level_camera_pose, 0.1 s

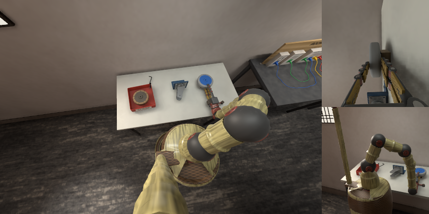R 424 853 520, -18 0 98, 0 100 0, 38. Camera 1730, 0 93 36, 100 0 0
R606713380482500598500600500038

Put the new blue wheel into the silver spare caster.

R606713380483500598500600500000
